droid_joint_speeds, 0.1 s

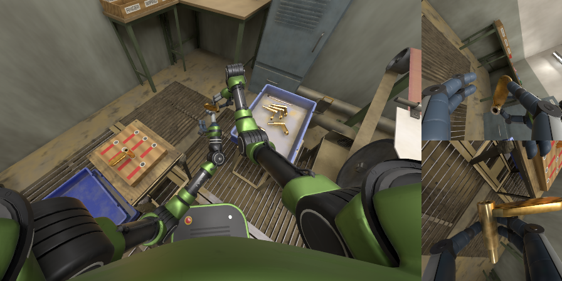R joints -6 46 66 -5 -106 -89, 726 -84 672, 5 59 -81, -11 81 58, 21, tips 0 -23 145, 12 14 146, -12 15 146. L joints -42 3 94 -124 -42 -104, 610 -9 704, 94 32 -11, 26 -45 86, 51, tips 0 35 145, 12 -34 146, -12 -34 146. Torso joints 292. Base. Head -4 58. Camera 103 -5 1283, 53 -4 -85, -7 -100 0

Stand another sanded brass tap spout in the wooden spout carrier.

[-0.31, 0.59, -1.08, -0.24, 0.05, -0.32, 0.95, 0.000, 0.000, 0.000, 0.000, 0.000, 0.000, 0.000, 0.000, 0.000, 0.00, 0.00, 0.00, 0.00, 0.00, 0.00, 0.59, 0.000, 0.000, 0.000, 0.000, 0.000, 0.000, 0.000, 0.000, 0.000, 0.000, 0.000, 0.000, 0.00, 0.00, 0.00]
